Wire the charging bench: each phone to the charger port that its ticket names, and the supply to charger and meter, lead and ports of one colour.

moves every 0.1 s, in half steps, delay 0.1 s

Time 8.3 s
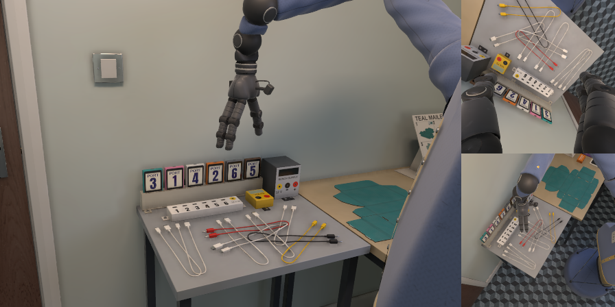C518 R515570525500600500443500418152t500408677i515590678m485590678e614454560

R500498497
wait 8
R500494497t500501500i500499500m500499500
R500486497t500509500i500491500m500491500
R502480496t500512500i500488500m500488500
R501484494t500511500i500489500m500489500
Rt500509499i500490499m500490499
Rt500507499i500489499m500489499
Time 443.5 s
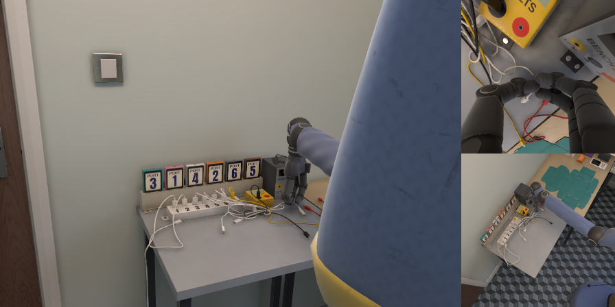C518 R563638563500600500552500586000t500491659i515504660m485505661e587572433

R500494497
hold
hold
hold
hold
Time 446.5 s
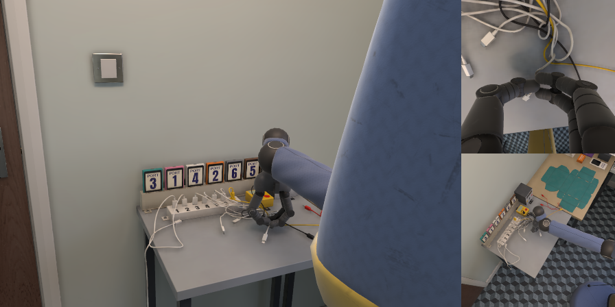C518 R539640521500600498599501515000t500491659i515504660m485505661e592585408

R501512504
Rt500501497i500501498m500500498
Rt500492499i500510499m500509499
Rt500487500i500516500m500515500
Rt500487502i500516501m500515501
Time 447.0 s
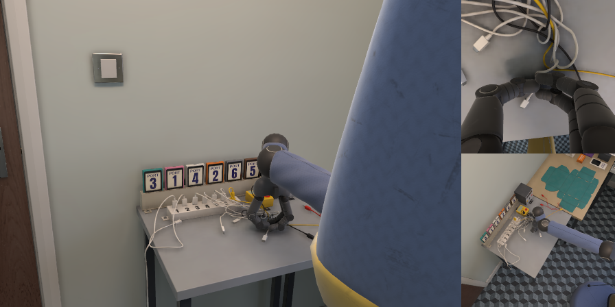C518 R539642522500600499599500515000t500488658i515508659m485509659e591585407

Rt500492501i500510501
Rt500497500m500504500
hold
hold
hold
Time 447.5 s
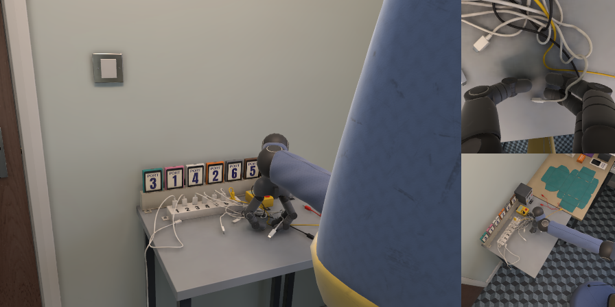C518 R539642522500600499599500515021t500478659i515521660m485521660e591585407

hold
hold
hold
R500486497
R500472497
R502456499
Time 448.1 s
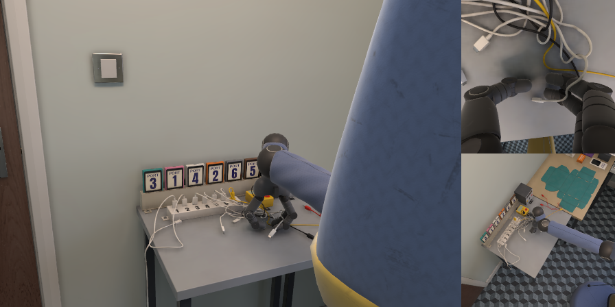C518 R539640522500600499599500515021t500478659i515521660m485521660e592585408

R502450499
R499450498
R500460497
R500474497500500500500
hold
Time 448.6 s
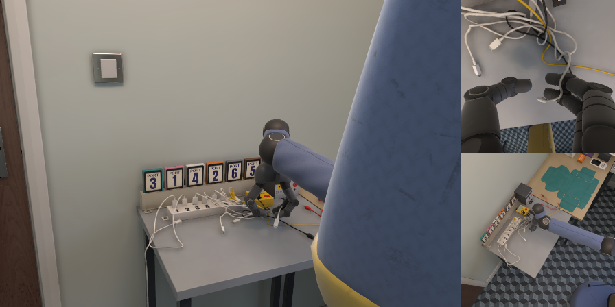C518 R539630522500600499599500515021t500478659i515521660m485521660e597584412

hold
hold
hold
R498500497500496497500t500507500i500495500m500495500
R494506495503492493500
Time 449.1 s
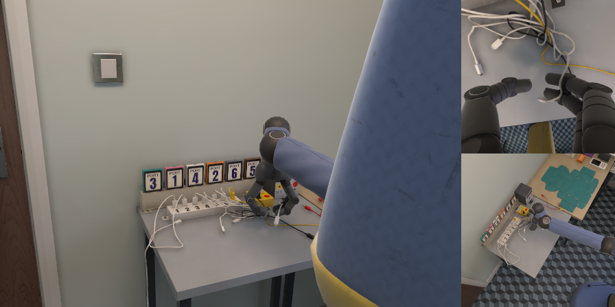C518 R539629522501600499599500516019t500479659i515520660m485520660e597584412

R489512491505488489500i500495500m500495500
R486518488505484487500t500504500i500495500m500495500
R482524486506478484500i500495500m500495500
R480528485506474481500t500503500i500495500m500495500
R481526484507476483500t500504500i500495500m500495500
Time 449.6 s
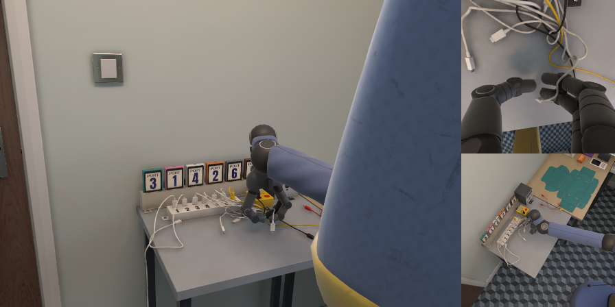C518 R535636520514599505594485532004t500486659i515513660m485513660e602582415

R482522486507480485500i500495500m500495500
R489514488505484489500t500504500i500495500m500495500
R493506493503490493500t500495500i500505500m500505500
R497502495t500486500i500515500m500515500
R499498498500498500500t500478500i500521500m500521500
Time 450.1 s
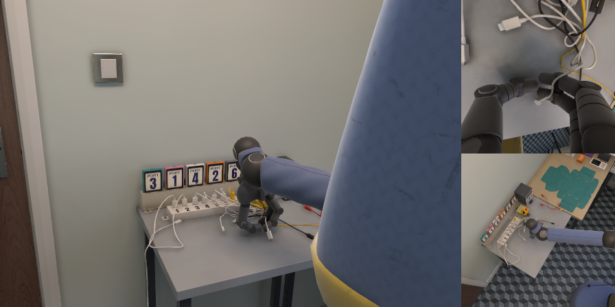C518 R533640518523597511587475542006t500485659i515513660m485513660e605581418

Rt500477504i500525505m500525505
Rt500483505
hold
hold
hold
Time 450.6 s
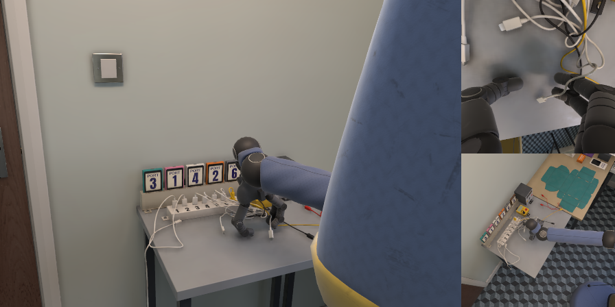C518 R533640518522597510587476542053t500462663i515538665m485537665e605581418

R500498497t500498500
R511494502
R523490508
R531482512
R529470514500500503500
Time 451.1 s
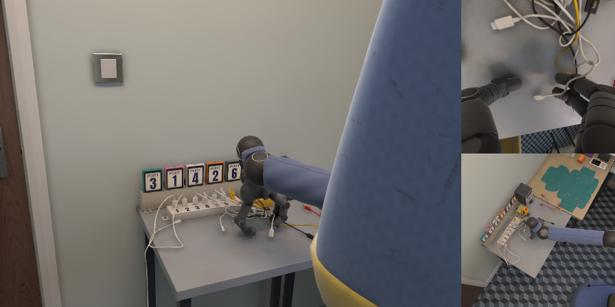C518 R537638520522597510587476542055t500460664i515538665m485538665e607581418

R525454511495500513500t500501500
R519444509487500524500
R510442503485500528500
R504448499487500526500
R502468499493500517500
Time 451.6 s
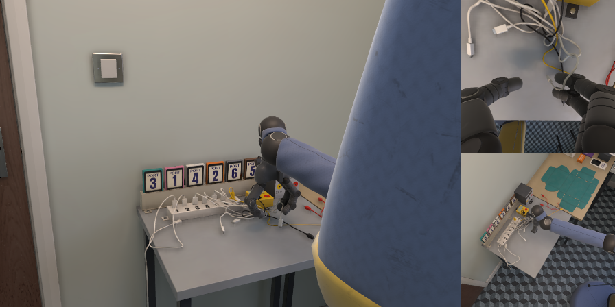C518 R541626522502600501590497544055t500461664i515538665m485538665e599584411

hold
hold
hold
hold
hold
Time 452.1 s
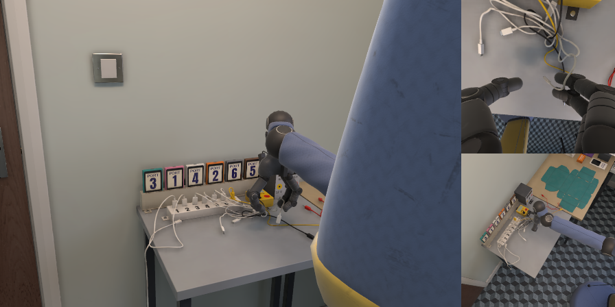C518 R541625522500600500590500544055t500461664i515538665m485538665e597585410

hold
hold
hold
R495498493
R492502489
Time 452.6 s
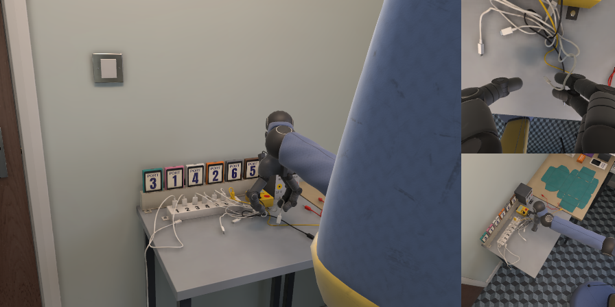C518 R540625522500600500590500544055t500461664i515538665m485538665e597585410

R484506482
R477510477
R470514472
R469518470
R470520472
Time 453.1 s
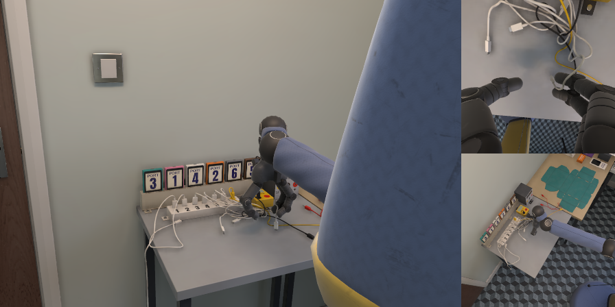C518 R534630516500600500590500544055t500461664i515538665m485538665e596586406

R471520476t500498503i500504506m500504506
R477518485t500488513i500507511m500507511
R483516490t500483512i500516511m500516511
R489512495i500513507m500513507
R493506497m500509503
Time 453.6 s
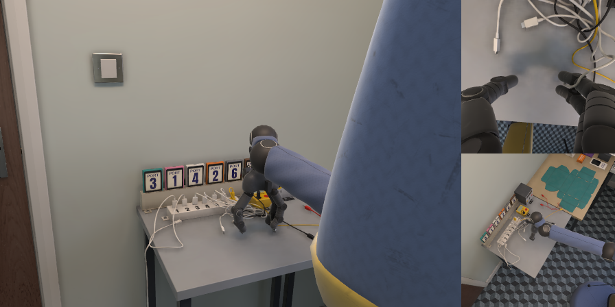C518 R529634513500600500590500544084t500446676i515552677m485552677e592587404

R490494497503500493500i500504501m500505501
R485486493507500485500i500503501m500503501
R484484492509500481500i500501500m500501500
R486486490510500483500t500493500i500507500m500506500
R490490493505500489500t500487501i500515500m500512500
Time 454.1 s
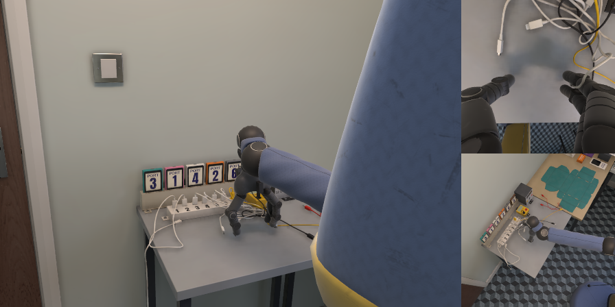C518 R526632512513599507589485543096t500440676i515559678m485558678e600584413

Rt500488500i500516499
Rt500493500i500513499
R500496497501500502500i500508499
R500496497i500499500
Ri500495501
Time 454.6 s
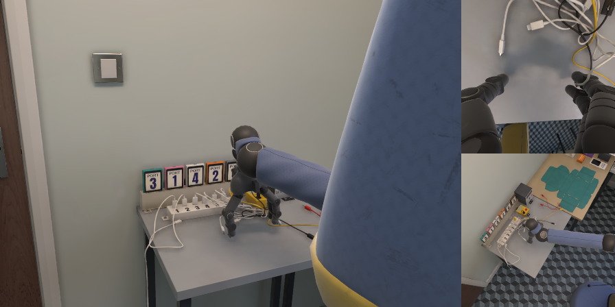C518 R525632512513599507589485543117t500431677i515573678m485568678e601583414

hold
Ri500496500
Ri500497500
hold
Ri500498500
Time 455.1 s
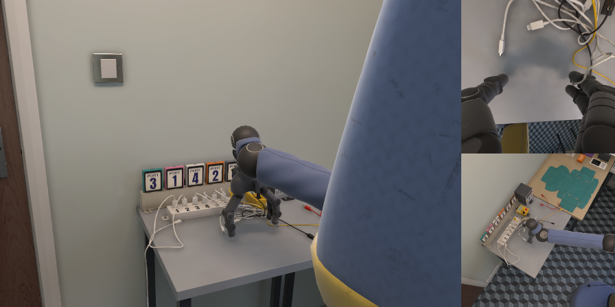C518 R525632512513599507589485543115t500431677i515568678m485568678e601583414

hold
Ri500499500
hold
hold
R497498495
R494500492
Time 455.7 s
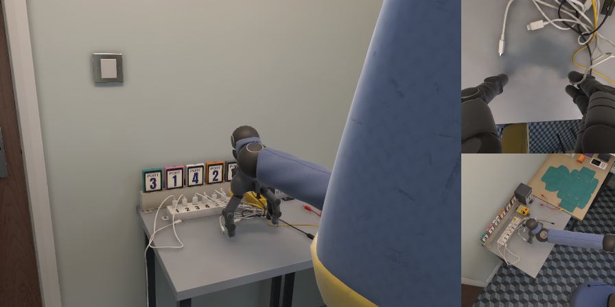C518 R525632512513599507589485543114t500431677i515567678m485568678e601583414

R489502488
R486504488i500501500
R487502489502500496500
R497500495503500493500
R506496505505500489500
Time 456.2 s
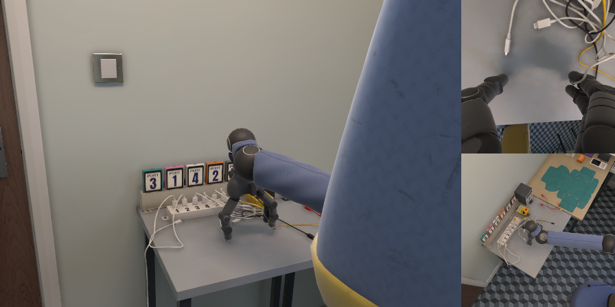C518 R523634510515599507589483543115t500431677i515568678m485568678e601583415

R516492513506500488500
R527484520506502488500
R533480523505502489500
R539474527504500492500
R543472529503500493500
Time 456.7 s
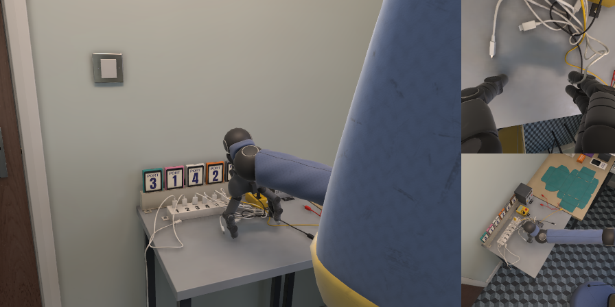C518 R530631516526596512587472541115t500431677i515568678m485568678e608578424

R541472527
R536474523
R525480514
R516484508
R508490504
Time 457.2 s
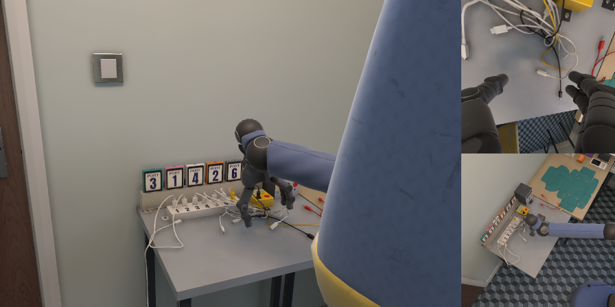C518 R538626521527596512586470541115t500431677i515568678m485568678e613576427

hold
hold
hold
R506492505497490500500t500508500i500491500m500492500
R514488512494478499500t500512500i500488500m500489500
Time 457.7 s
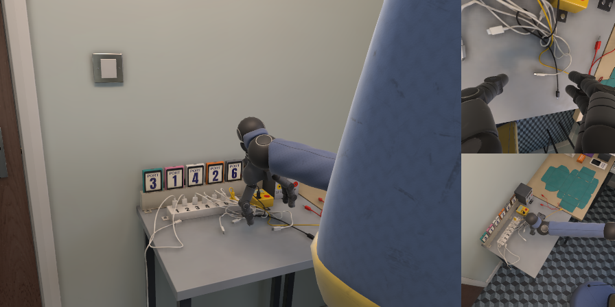C518 R539625522527596512585470544112t500432677i515567678m485567678e613576427

R522482524490462500500t500511500i500488500m500489500
R528480532484446499500t500507500i500488500m500488500
R533482540480430500500t500504500i500488499m500488500
R536486543478418501500t500504500i500488495m500488497
R537490542477412502500t500506500i500488489m500488491
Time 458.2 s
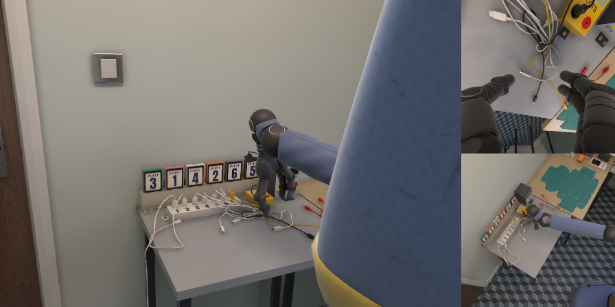C518 R546621532521597510550480584081t500444677i515547677m485548678e608579422

R536492541480410502500t500508499i500487483m500488485
R533494540482408503500t500511492i500489487m500489485
R533496540484408502500t500512488i500490493m500490490
R533496540486410500500t500513484i500490498m500490496
R535496542487410502500t500512489i500488500m500490499
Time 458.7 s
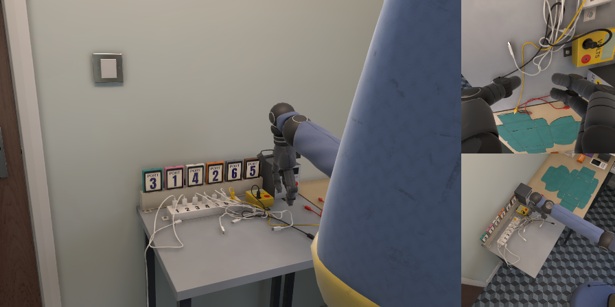C518 R555621543512599506472498596047t500461665i515529660m485530660e597580420

R535496542487410502500t500508493i500494499m500489499
R533496540490410503500t500506498i500495500m500495500
R533494540491408504500t500505500i500497500m500495500
R535494539491408504500t500505500m500498500
R535494539493410505500t500506500
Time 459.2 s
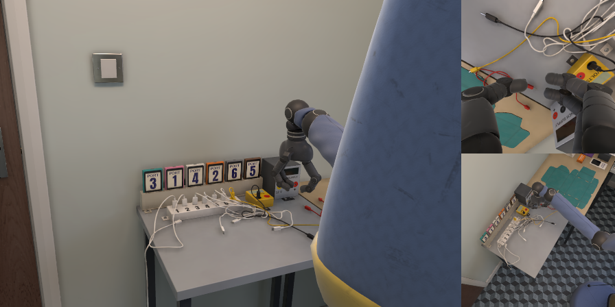C518 R565621555505600502407504536025t500472659i515520660m485520660e588576427

R535494542495410506500t500506500
R533498540495410506500t500505500
R531502537496416505500t500501499i500499499m500498499
R525514529498428504500t500502499i500497499m500497499
R519524520501442502500t500500499i500499500m500499500
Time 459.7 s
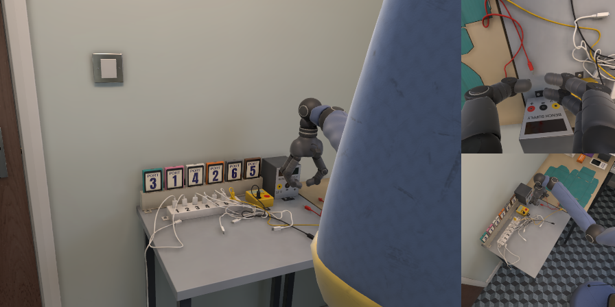C518 R572623564500600500405500469019t500477658i515519660m485519659e587567439

R513532511501460502500t500502499i500498499m500499499
R507536503500474500500t500501501i500501501m500501501
R502530499500486500500i500501500
R499522496502492499500
R500508497i500501500m500501500
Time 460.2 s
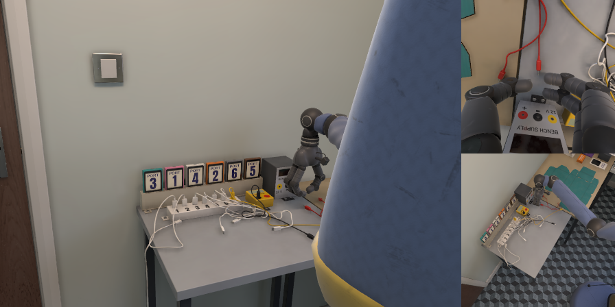C518 R574632566500600500415500447018t500479659i515519660m485519660e593566443

R500498497501500502500
R500494497
hold
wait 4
R498494497
hold
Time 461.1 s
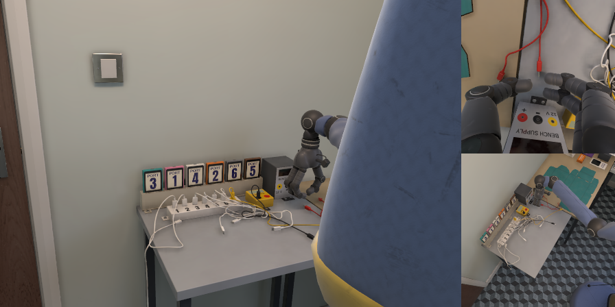C518 R574632566500600500415500447018t500479659i515519660m485519660e593566442

R499494498
hold
hold
R506502484500498500500
R514508471
R521520461500498500500
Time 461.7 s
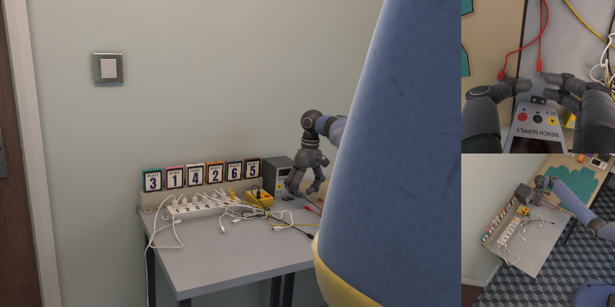C518 R575633565500600500415500447018t500479659i515519660m485519660e593568440

R524526461502498499500
R517532466499496498500
R510528480
R505524489
R502518496
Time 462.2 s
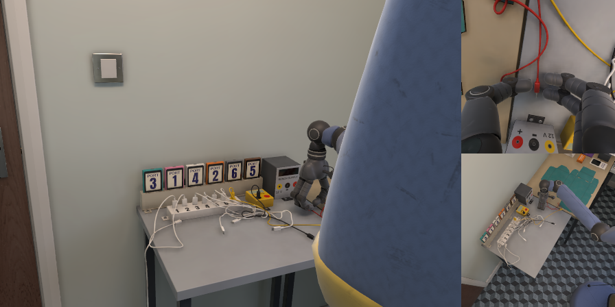C518 R579641558500600500417500445018t500479659i515519660m485519660e597572435

R499510496
R500502497
R499498496
hold
hold
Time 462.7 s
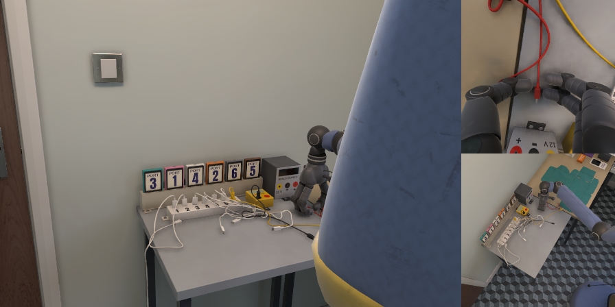C518 R579643557500600500417500445018t500479659i515519660m485519660e598572435

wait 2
R500500497
R500502497
R500504497
hold
Rt500505500i500495500m500496500
Rm500496501
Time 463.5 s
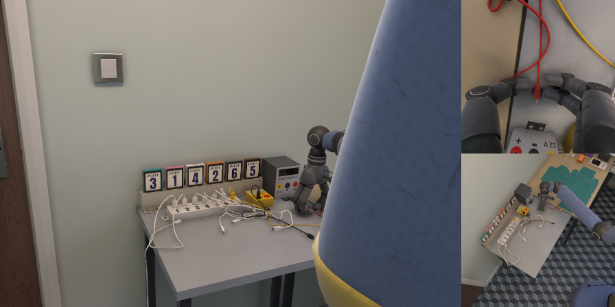C518 R579643558500600500417500445018t500479658i515519660m485519659e598571435

R499506496m500496501
Rt500503501i500496501m500496501
Rm500496501
R500504497t500499500i500499500m500499500
Rt500505497i500496498m500496498
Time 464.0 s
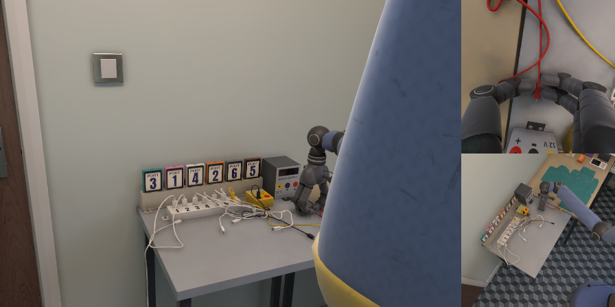C518 R579643558500600500417500445007t500485658i515513660m485514660e598571435

Rt500510493i500492495m500492495
R499504498t500513493i500490495m500489495
R498502501i500491496
R497502502
Rm500488496
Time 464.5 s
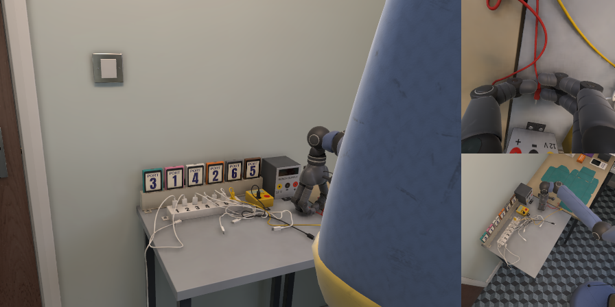C518 R579644558500600500417500445002t500487656i515508657m485514658e598571435

R497504500t500512494i500493497
hold
hold
hold
hold
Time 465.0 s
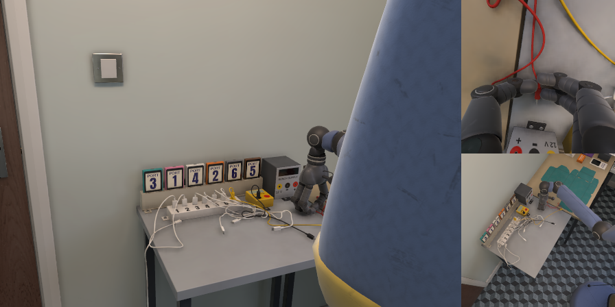C518 R579644558500600500417500445001t500487657i515507658m485514658e599571436

hold
hold
hold
hold
hold
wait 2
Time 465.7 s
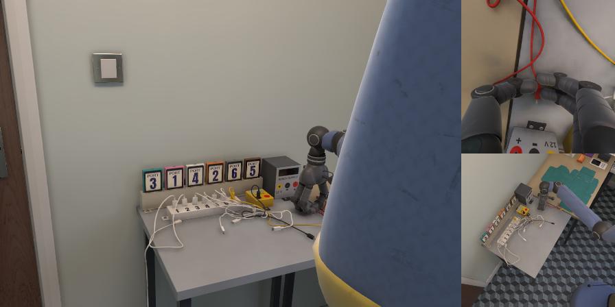C518 R579644558500600500417500445001t500487657i515507658m485514658e598571436

hold
hold
hold
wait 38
R498500497
R498492497
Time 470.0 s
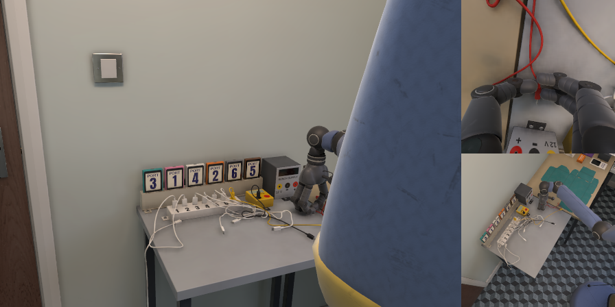C518 R579643558500600500416500445001t500487657i515507658m485514659e598571436

R497478495502504499500t500513493i500493496m500487495
R493464493503514500500
R486454488502536503500t500510494i500496498m500488495
R480454482501560504500t500511494i500496499m500487495
R471462476502584506500t500512493i500495498m500485494
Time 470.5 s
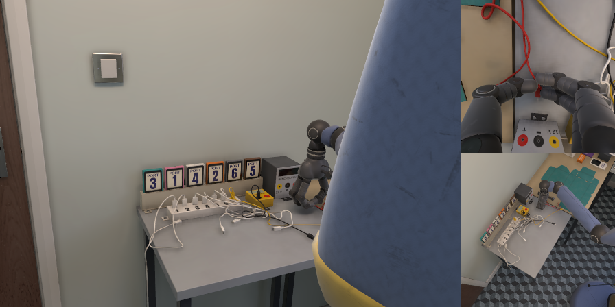C518 R576635556498600502403498474000t500488658i515505658m485514661e591574430

R463470472503602505500t500514491i500493496m500484492
R460476467507608503500i500493496
R460476467509604499500i500493496m500483492
R458478466514598495500t500515490
R457478467519594492500
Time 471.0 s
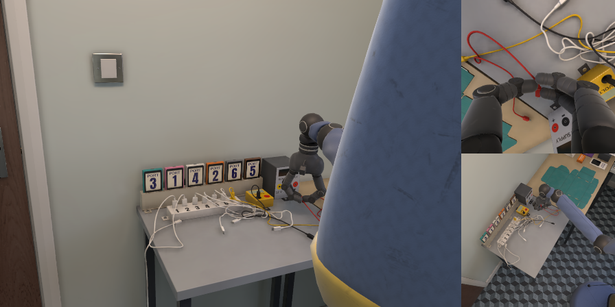C518 R565629548503599512422495562000t500488659i515504658m485514662e592582416

R460480472527590493500
R463478479537586496500
R469480488545578505500
R473478497552570514500
R477476509559564527500
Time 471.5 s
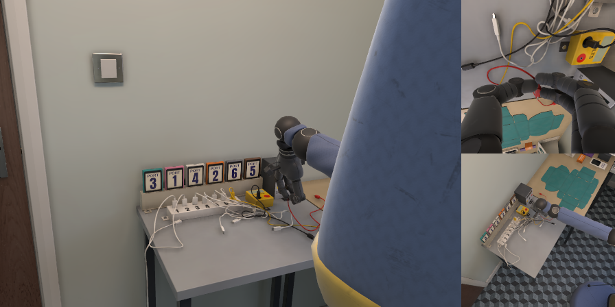C518 R556624546517590541482462591000t500488659i515504658m485514662e621581416

R480474519567560538500
R481474526570556551500
R483474527570550561500
R480476527562536569500e489544415
R481482526552522573500e473558379
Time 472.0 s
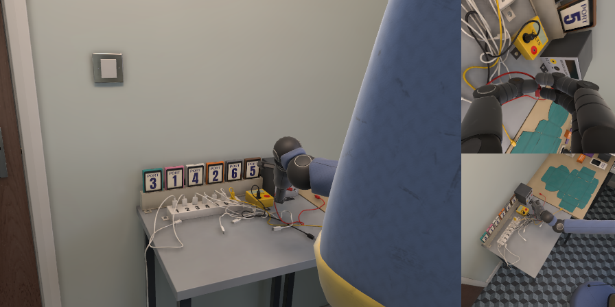C518 R551618553507564576541429557000t500488659i515504658m485514662e636580412

R484486526545508576500e480550382
R485492528537496579500e500530407
R488500528531486581500e512516435
R488506528524476579500e518504467
R485510528517470576500e518496497
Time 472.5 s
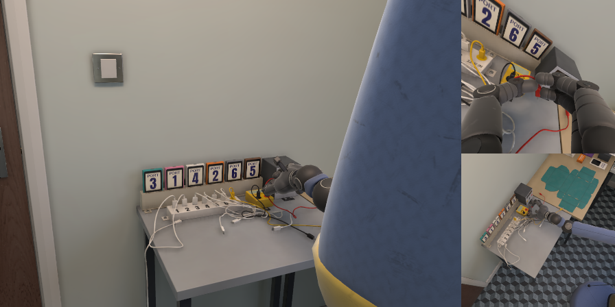C518 R546617561470532590581459541000t500488659i515504658m485514662e635587391

R485512528512466572500
R486516525510470562500
R486518522508478549500
R486516515506488530500
R491512509506496515500
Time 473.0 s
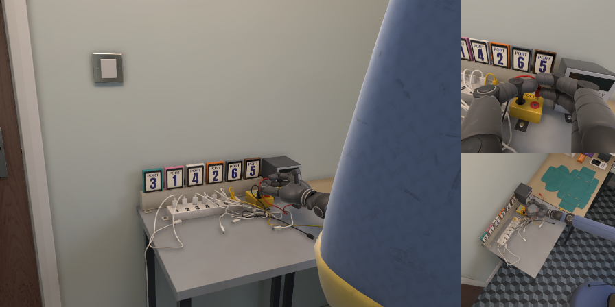C518 R541621567443503582582495557000t500488659i515504658m485514662e632586398

R497504502
hold
hold
hold
hold
hold
